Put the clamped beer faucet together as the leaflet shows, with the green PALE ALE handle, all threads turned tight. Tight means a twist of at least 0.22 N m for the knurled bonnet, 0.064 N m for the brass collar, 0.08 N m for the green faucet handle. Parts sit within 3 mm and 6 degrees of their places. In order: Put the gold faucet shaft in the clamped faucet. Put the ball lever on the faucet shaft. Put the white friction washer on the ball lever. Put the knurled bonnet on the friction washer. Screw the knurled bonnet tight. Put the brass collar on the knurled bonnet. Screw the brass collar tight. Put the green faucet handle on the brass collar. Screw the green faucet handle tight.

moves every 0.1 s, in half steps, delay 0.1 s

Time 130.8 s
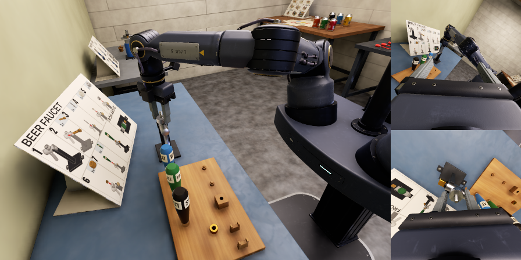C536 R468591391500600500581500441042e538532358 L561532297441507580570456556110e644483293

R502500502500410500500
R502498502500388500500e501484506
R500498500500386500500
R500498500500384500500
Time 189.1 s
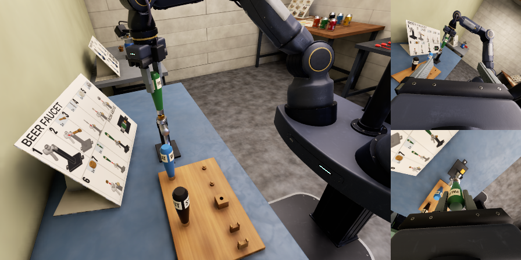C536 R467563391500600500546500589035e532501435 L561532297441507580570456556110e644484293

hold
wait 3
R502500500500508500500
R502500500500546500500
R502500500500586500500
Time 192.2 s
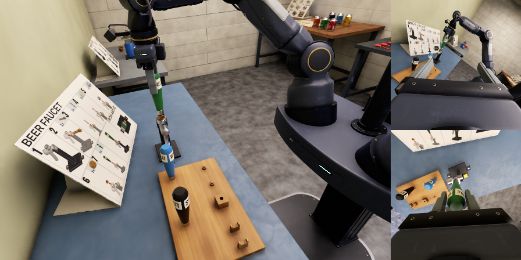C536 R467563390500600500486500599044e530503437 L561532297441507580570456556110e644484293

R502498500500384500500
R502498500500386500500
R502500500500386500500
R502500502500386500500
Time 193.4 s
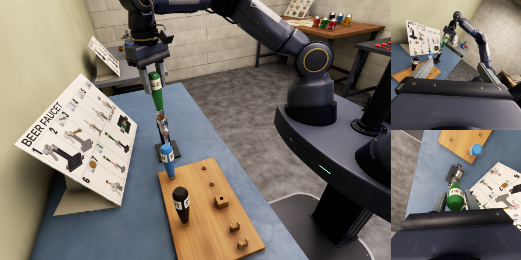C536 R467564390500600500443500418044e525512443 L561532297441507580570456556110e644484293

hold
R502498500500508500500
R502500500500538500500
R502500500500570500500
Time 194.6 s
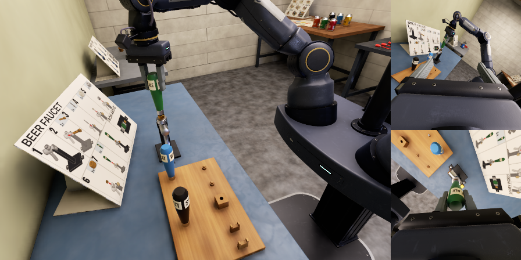C536 R468564391500600500413500549035e529506439 L561532297441507580570456556110e644483293

R500500500500614500500
R498500500500614500500
R498500500502614500500
R498500500502616500500
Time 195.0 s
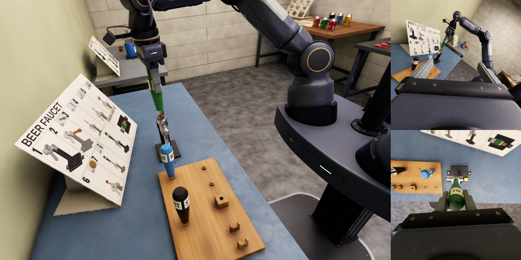C536 R468564391500600500467500595035e530503438 L561532297441507580570456556110e644483293

R498500502500614500500
R498500502500616500500
R498500502502614500500
R498500502502614500500
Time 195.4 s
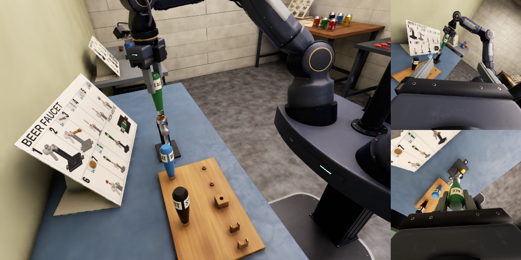C536 R468564390501600500548500588035e532501435 L561532297440507580570456556110e644483293

R498500502502614500500
R500500502502612500500
R500500504500606500500
R500500504500588500510
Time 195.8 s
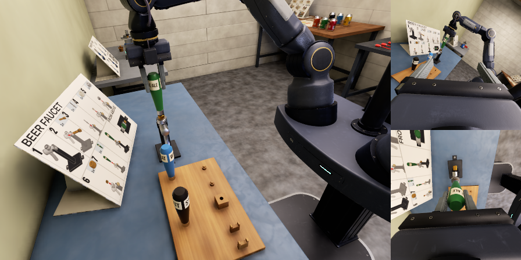C536 R468564390500600500597500524035e534498432 L561532297440507580570456556110e644483293

R500500504502556500509
R500500504500522500500
hold
R502500502500500500500
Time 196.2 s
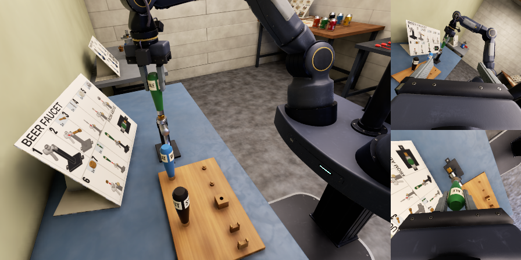C536 R467564390500600499598500481038e535497430 L561532297441507580570456556110e644483293

hold
hold
R502498502
hold
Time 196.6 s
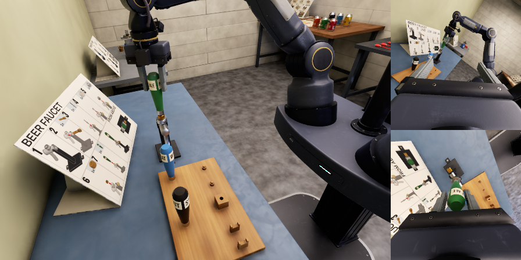C536 R467564390500600499598500481044e535497430 L561532297441507580570456556110e644484293

hold
R502498502500466500500
R502498502500428500500
R502498502500402500500
R502500500500392500500
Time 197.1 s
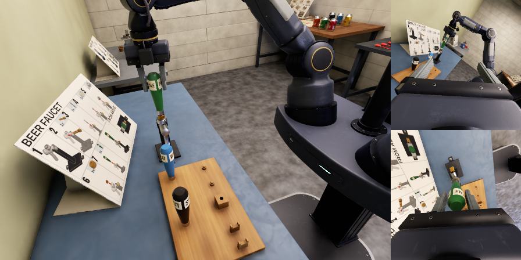C536 R467564391500600500599500514044e534498431 L561532297441507580570456556110e644484293

R502500500500388500500
R502500502500386500500
R502498502500384500500
R502498500500388500500
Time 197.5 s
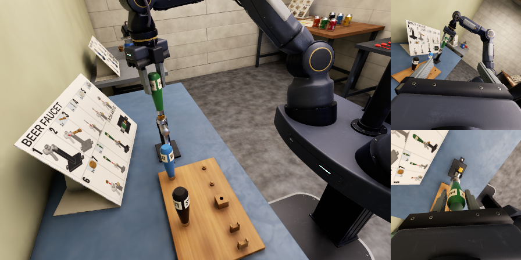C536 R467564391501600500548499588044e532501435 L561532297441507580570456556110e644484293

R502498500500386500500
R502500502500388500500
R502500500498384500500
R502498500498386500500
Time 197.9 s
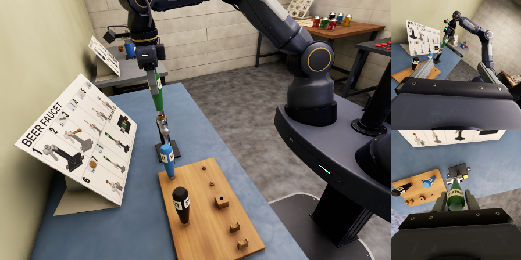C536 R467564390500600501468500595044e530504437 L561532297441507580570456556110e644484293

R502498502500386500500
R502498502500386500500
R502500500500384500500
R502500500500384500500
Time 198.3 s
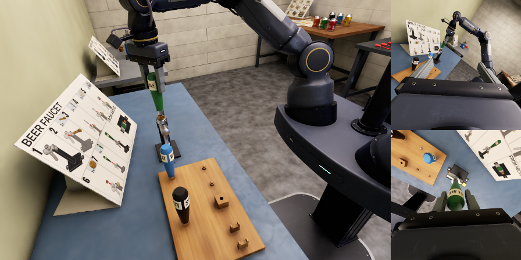C536 R467564391500600501413500549044e529506439 L561532297441507580570456556110e644484293

R502498500500386500500
R502498502498384500500
R502498500498386500500
R502500502500388500500
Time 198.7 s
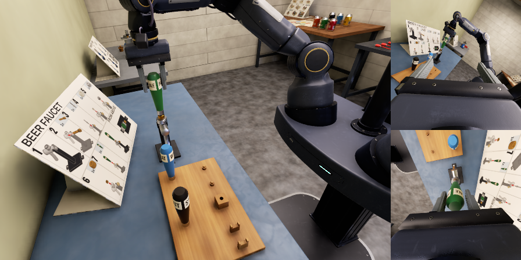C536 R467564391500600500405500468044e527509442 L561532297441507580570456556110e644484293

R502500500500398500500
R502500500500412500486
R502498500500442500500
R502498500500474500500
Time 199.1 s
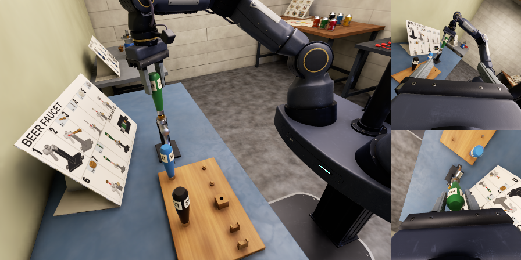C536 R467564390500600500450500414036e525513444 L561532297441507580570456556110e644484293

R502498500500494500500
R502498500500508500500
R502498500500538500493
R502498500500570500504
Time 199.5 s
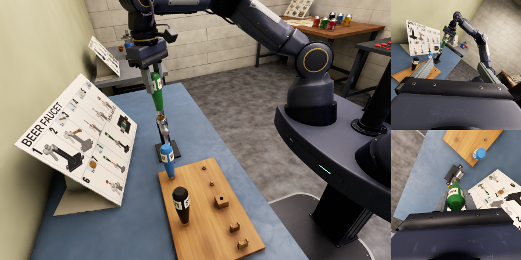C536 R467564391500600500448500414035e525513444 L561532297441507580570456556110e644484293

R502498500500596500500
R502498500500608500500
R502498500500612500500
R500498500500614500500
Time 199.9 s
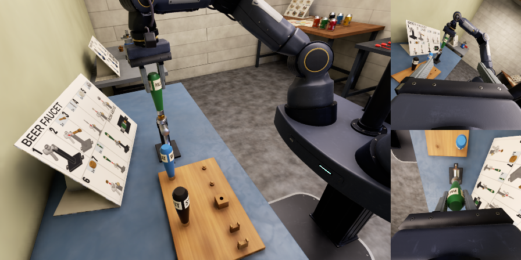C536 R468564391500600500405500469035e526510442 L561532297441507580570456556110e644484293

R500498500500614500500
R500498500500616500500
R500498500500616500500
R500498500500616500500e505490490
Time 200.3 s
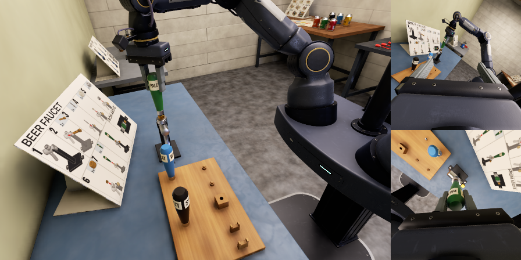C536 R468564391500600500413500549035e528507440 L561532297441507580570456556110e644483293

R500498500502614500500
R500498500502614500500
R498498500500614500500
R498498500500616502500
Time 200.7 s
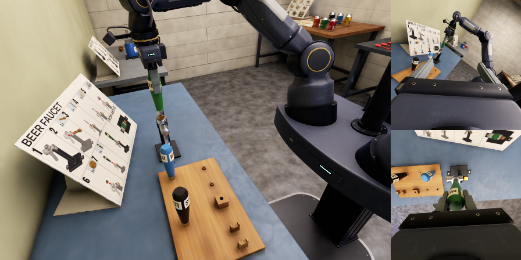C536 R468564391501600500478500598035e530504438 L561532297441507580570456556110e644483293

R498498502502612502500
R498498502502612500500
R498498502500616500500
R500498502500616500500
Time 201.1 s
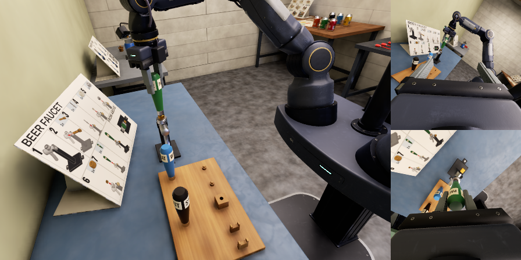C536 R468564390501600500556500583035e532501435 L561532297441507580570456556110e644483293

R500498502502616500500
R500498502502612500500
R500498502500604500500
R500498502500586500510
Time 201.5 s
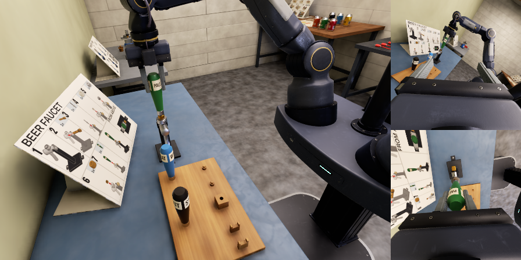C536 R468564390500600500599500514035e534498432 L561532297441507580570456556110e644483293

R500498502500556500509
R500498502500528500500
R500498502500506500500
R502498502500492500500
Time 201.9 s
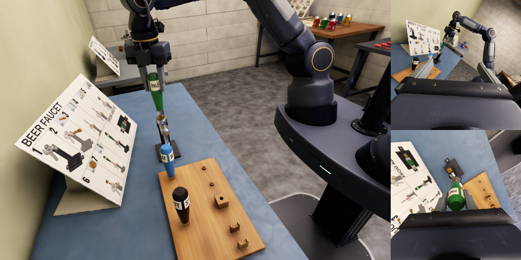C536 R467564390500600499598500479044e534497430 L561532297441507580570456556110e644483293

R504500502500462500500
R504498502500430500500
R502498502500404500500
R500498502500392500500
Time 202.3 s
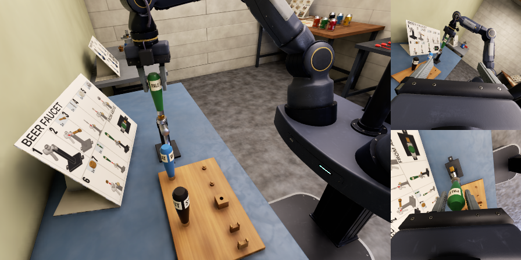C536 R467564390500600500597500524044e534498432 L561532297441507580570456556110e644483293

R502500500500388500500
R502500502500384500500
R502500502500384500500
R502498502500386500500
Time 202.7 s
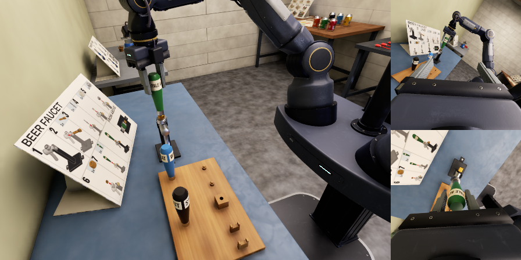C536 R467564391501600500548500588044e531501435 L561532297441507580570456556110e644483293

R502498500500386500500
R502498500500386500500
R502500502500384500500
R502500502498386500500
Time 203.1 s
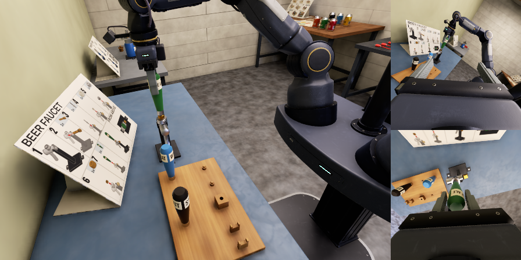C536 R467564390501600501477499597044e530503437 L561532297441507580570456556110e644483293

R502498500498388500500
R502498500500386500500
R502500500500386500500
R502500500500384500500
